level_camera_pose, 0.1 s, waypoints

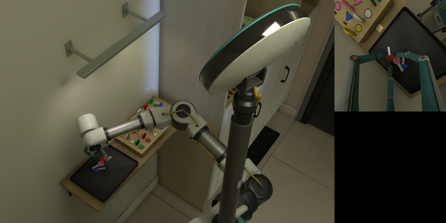R -246 1461 1044, 9 97 22, -36 24 -90, 42, tips 0 -27 200, 24 13 199, -23 14 200. Base. Camera 1514, 2 74 67, 100 -3 0
R439865511509597522464524410042t500500500i500500500m500500500 B500500500

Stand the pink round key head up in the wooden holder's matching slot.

R437869509509597520459522412042i499500500
